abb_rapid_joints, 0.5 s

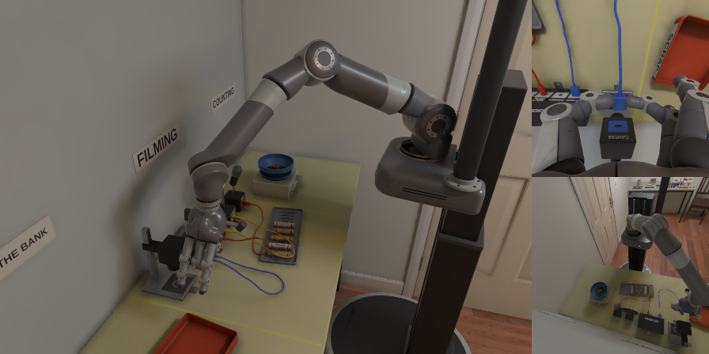R joints -31 59 30 75 -51 58 -46, 513 518 132, 7 5 -100, -17 98 4, 14, tips 0 -21 156, 30 95 176, 0 17 159, -30 95 177. Torso joints 853. Base. Camera 6 1149 834, 40 -78 -49, -89 -45 -1
MoveAbsJ [-31.4,58.7,29.8,75.4,-50.8,58.4,-45.5], vmax, fine, tool0;
g_MoveTo 14.2;
Set_thumb [0.0,-20.9,156.3];
Set_index [30.3,95.2,176.0];
Set_middle [0.0,16.7,159.1];
Set_ring [-30.3,95.0,176.6];
Set_torso [853.0];
Set_base [0.0,0.0,0.0];

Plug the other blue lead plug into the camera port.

MoveAbsJ [-31.3,61.7,30.0,68.6,-50.3,63.1,-50.7], vmax, fine, tool0;
g_MoveTo 0.0;
Set_thumb [0.0,-3.9,147.0];
Set_index [30.3,95.2,176.1];
Set_middle [0.0,-10.8,141.7];
Set_ring [-30.3,94.9,176.7];
Set_base [-0.1,0.0,0.0];
